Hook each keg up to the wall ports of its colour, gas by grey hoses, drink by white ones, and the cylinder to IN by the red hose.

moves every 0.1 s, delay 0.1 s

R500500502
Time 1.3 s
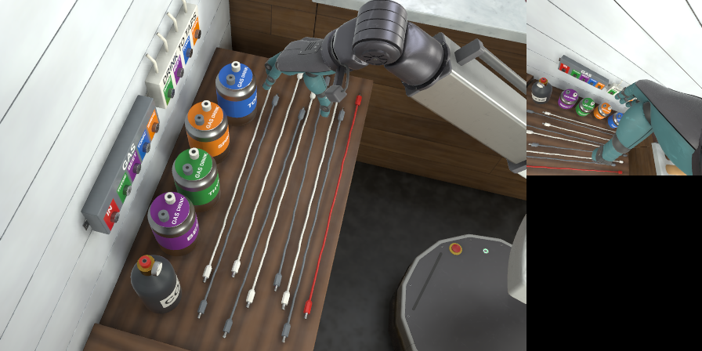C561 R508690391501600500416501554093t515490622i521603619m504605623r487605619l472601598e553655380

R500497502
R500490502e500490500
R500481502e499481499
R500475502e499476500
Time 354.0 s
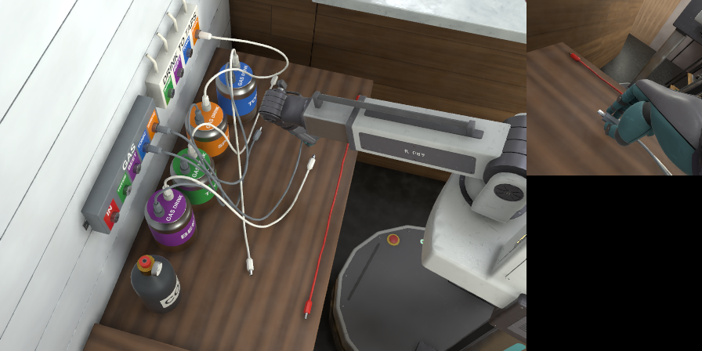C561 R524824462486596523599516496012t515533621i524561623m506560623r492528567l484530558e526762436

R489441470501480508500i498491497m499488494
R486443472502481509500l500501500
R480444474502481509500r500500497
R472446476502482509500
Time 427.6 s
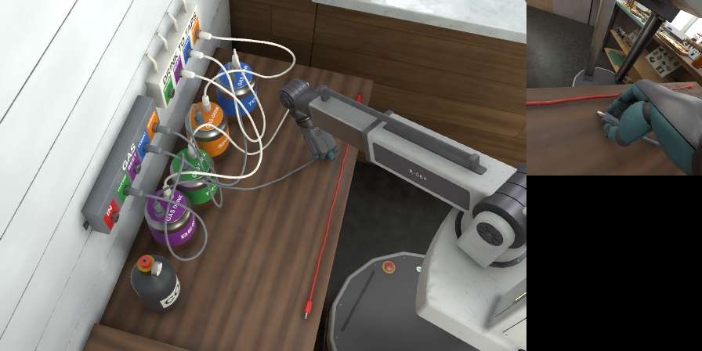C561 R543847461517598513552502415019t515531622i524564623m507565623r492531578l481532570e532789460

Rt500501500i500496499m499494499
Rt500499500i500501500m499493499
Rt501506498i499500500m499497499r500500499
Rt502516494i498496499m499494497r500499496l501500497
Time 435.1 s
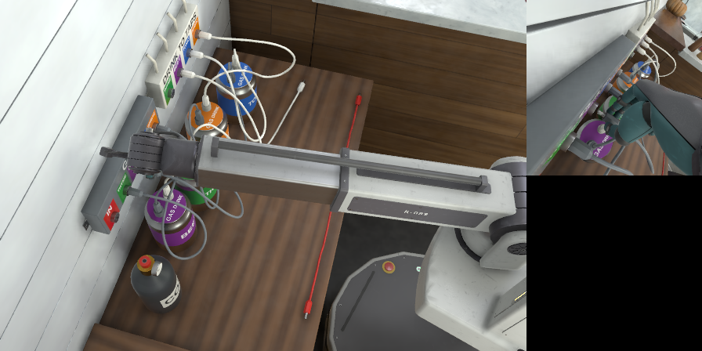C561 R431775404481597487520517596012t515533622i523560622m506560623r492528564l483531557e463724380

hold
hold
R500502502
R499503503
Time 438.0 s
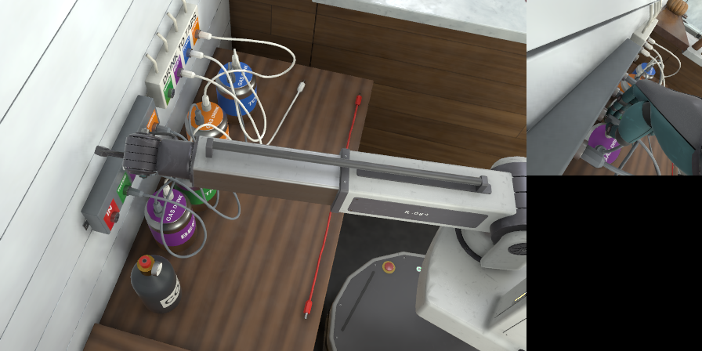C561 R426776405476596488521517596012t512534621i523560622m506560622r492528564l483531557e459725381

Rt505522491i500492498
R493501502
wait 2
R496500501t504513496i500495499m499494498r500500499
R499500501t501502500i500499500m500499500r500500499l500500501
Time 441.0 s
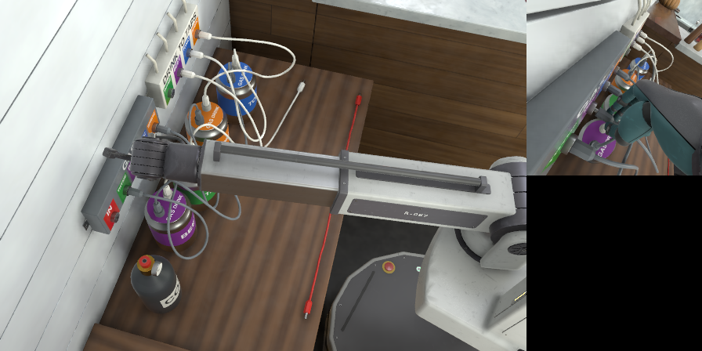C561 R431777403476596490526517595008t514534621i523559622m506554622r491530574l483531565e464726379

Rt506534482m498482490r500499496l501499496
Rt507538478i496480492m498480488r500499496l501500497
Rt507540476i497478491m498478487r500499496l500500497
Rt508541475i496478491m498478487r500499496
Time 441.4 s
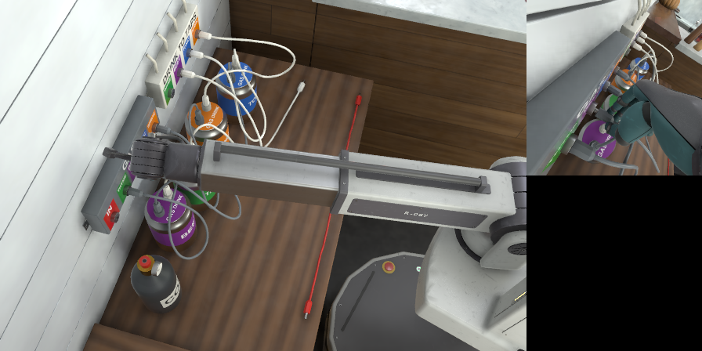C561 R431777404476596490527517595006t514535621i524559622m506553622r491529570l484530560e464726379

Rt509543473i496476490m498477486r500500496l500500498
Rt509545470i498474489m498476484r500500496l500501498
R499499502r500500496
R498499502t509545469m497475483
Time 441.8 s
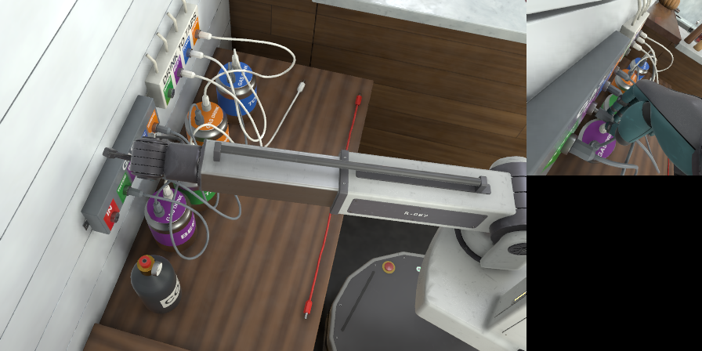C561 R431777404476596490526517595006t513535621i523559622m506552623r492529566l483531557e464725379

R496499502t509546469r500500497
R494500503
R492500504
R490500504
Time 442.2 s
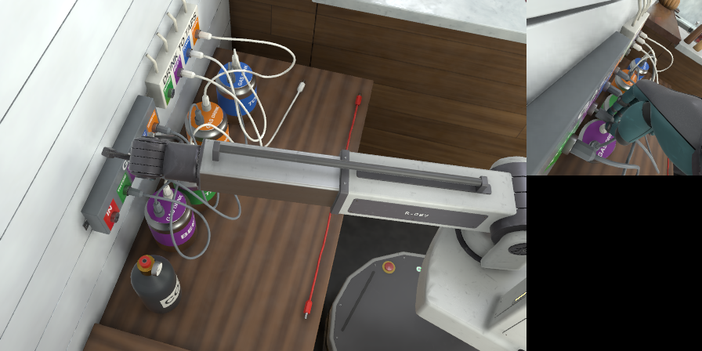C561 R431776404476597490527517595006t513535622i523559622m506552623r492528564l483531556e463725379

R488500505
R487499505
hold
R492500503
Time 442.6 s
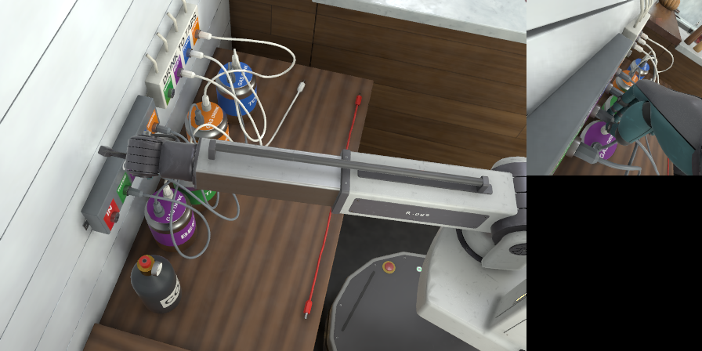C561 R429776404477597489527517595006t513535622i523559622m506552623r492528564l483531556e461725380

R496501502
R499501501
hold
hold
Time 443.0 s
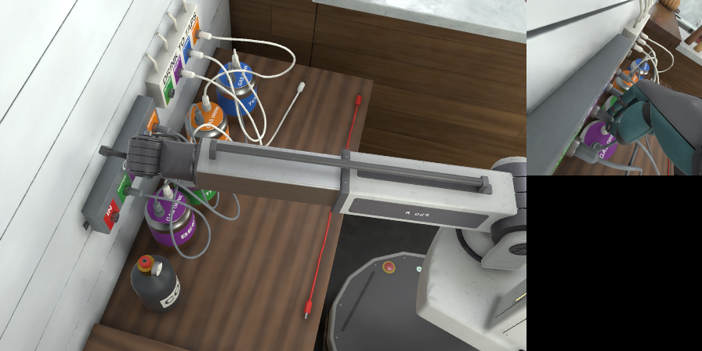C561 R430776404476597489527517595006t513535622i523558622m506552623r492528564l483531556e462725380

R500501501t510546471m497475484
R501501501t507536481i497482493m498483490r500501502l500500502
Rt504514494i500496498m500501497r500500503l500500506
R501500500t502496500i502506501m500513500r500501509l500500510
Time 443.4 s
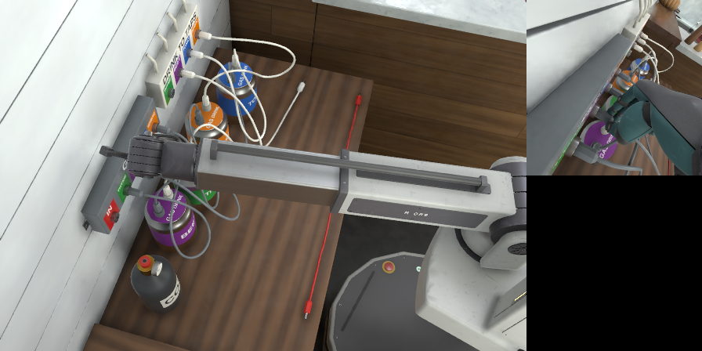C561 R430776404476596490526517595006t513535622i521559622m506552623r492529565l483531557e463725379

R502500501t502493500i503508501m500514500
Rt502492501i501507501m500513501
Ri500504500m500505500r500501503
Rt500498500i500501500r500501503l500501502
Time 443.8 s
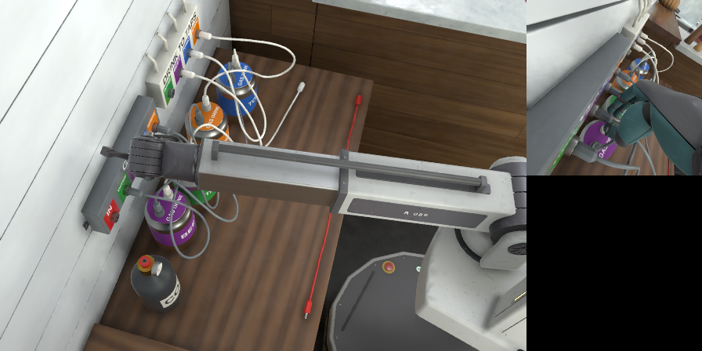C561 R430776404476596490526517595024t515529622i524567623m507568623r492530574l482531566e463725379

Rt499501500i500499500m500498500l500501502
Rr499501503l500501505
R500500501l500501504
R497501502
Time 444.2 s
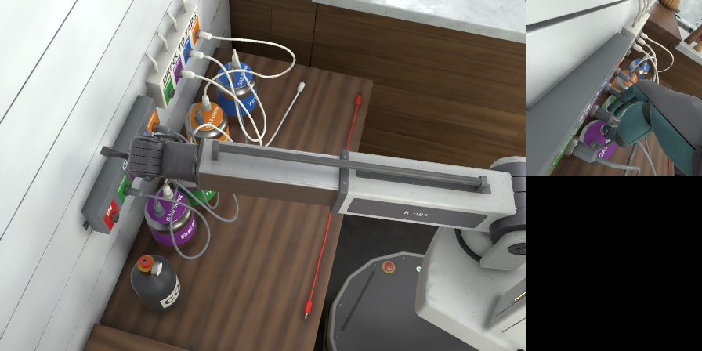C561 R430776404476596490527517595023t515529622i524567623m507567623r491531578l482532570e463725379

R495501502
R496500502r500500499
hold
hold
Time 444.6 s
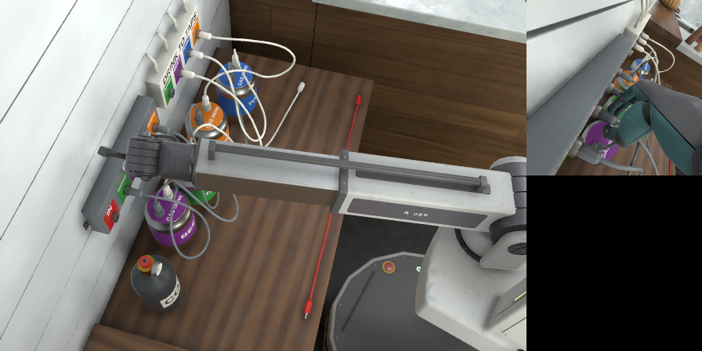C561 R429776404476596490527517595023t515529622i524567623m507566623r491531579l482532570e462725380

R500500501
Rt500502500i500497500m500498500
Rt500505500i500494499m500495500
Rt500505500i500494499m500495500
Rt500505500i500495499m500494500
Rt500500499i500501501m500494500
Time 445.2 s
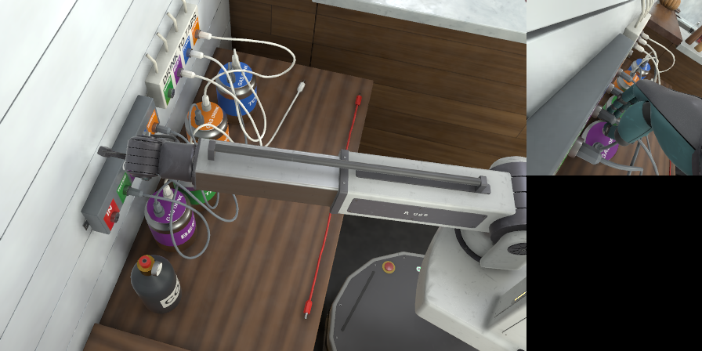C561 R429776404476596490526517595015t515532622i524562623m507562623r491531579l482532570e462725380

Rt500499500i500503501m500494500
Rm500494500
Rt502518494i498492498m499492496r500499497l500500499
Rt504530487i497485496m499488493r500499496l501499496
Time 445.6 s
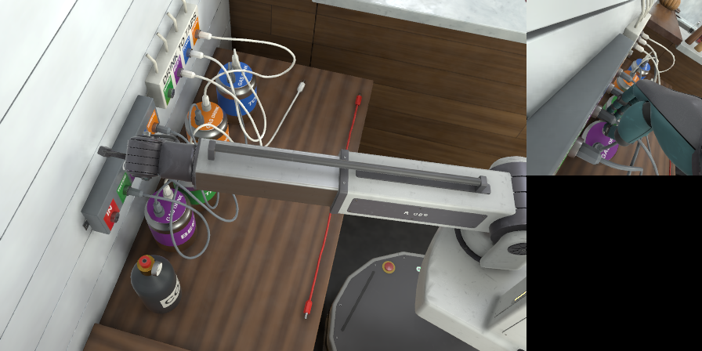C561 R429776404476596490527517595014t515531622i524564623m507556624r491531579l482532570e462725380

Rt503525490i498489497m499491494l502499496
Rt503526487i499488496m499488493r501499496l502499496
Rt504530484i498485495m498485491r501499496l501500496
Rt505533482i498483495m498483491r500499496l501499496
